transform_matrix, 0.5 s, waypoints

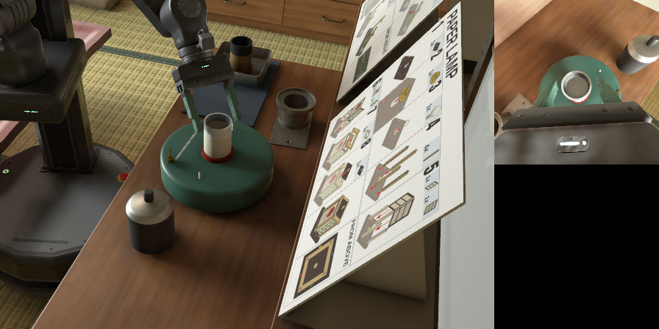R 403 538 146, 58 34 -74, 51 -86 0, 75. Camera 1293 582 849, -74 2 -68, -2 100 5
matrix: 0.639 0.508 0.578 0.403 0.376 -0.861 0.341 0.538 0.671 -0.001 -0.742 0.146; gripper: 0.075

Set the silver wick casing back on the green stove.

matrix: 0.626 0.530 0.572 0.369 0.393 -0.848 0.356 0.554 0.673 0.002 -0.739 0.187
